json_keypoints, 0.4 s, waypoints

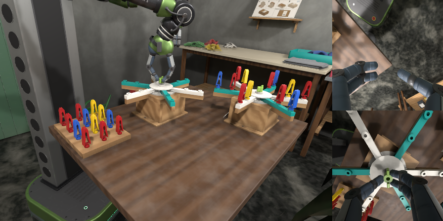R 415 81 138, 4 2 -100, 94 33 4, 11, tips 0 -16 145, 12 13 146, -12 12 146. L 303 441 206, 0 0 -100, -47 88 0, 37, tips 0 28 130, 12 -27 131, -12 -26 131. Base. Camera 770 -590 354, -40 82 -42, 89 46 5
{"right": {"points": [410.5, 78.6, 257.8, 400.6, 75.8, 137.2, 430.1, 86.1, 138.6], "thumb": [0.0, -16.0, 145.1], "index": [11.5, 12.9, 146.3], "middle": [-11.5, 11.7, 146.4]}, "left": {"points": [303.1, 441.3, 325.6, 289.6, 466.7, 205.6, 316.4, 415.9, 205.6], "thumb": [0.0, 27.9, 129.6], "index": [11.5, -26.9, 130.9], "middle": [-11.5, -26.5, 130.9]}, "base": [0.0, 0.0, 0.000]}

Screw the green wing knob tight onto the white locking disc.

{"right": {"points": [421.4, 99.3, 263.2, 405.3, 94.6, 142.2, 447.8, 112.3, 144.6], "thumb": [0.0, -25.7, 145.1], "index": [11.5, 23.0, 146.2], "middle": [-11.5, 22.2, 146.3]}, "left": {"points": [303.3, 441.3, 325.5, 289.7, 466.8, 205.5, 316.7, 415.7, 205.5], "thumb": [0.0, 27.7, 129.7], "index": [11.5, -27.2, 130.8], "middle": [-11.5, -26.5, 130.8]}, "base": [0.0, -0.1, 0.000]}
